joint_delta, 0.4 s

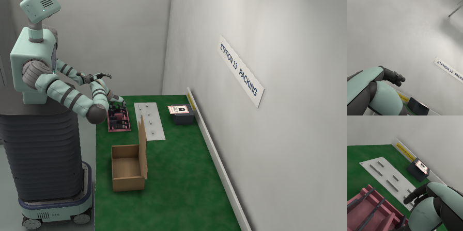R joints 62 44 -79 125 52 -100 130, 413 -61 93, 6 10 -99, 100 2 7, 37, tips 13 5 105, 13 73 106, 6 36 62. L joints -18 45 -22 102 5 52 70, 332 246 97, 41 -91 4, -82 -38 -42, 81, tips 13 10 103, 18 -89 104, 3 -89 105. Torso joints 283. Base. Camera 336 -1483 1123, 22 77 -59, 97 -20 11

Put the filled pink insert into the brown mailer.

R466484480463433542487499t499500500i500500500m500500500 B500500500
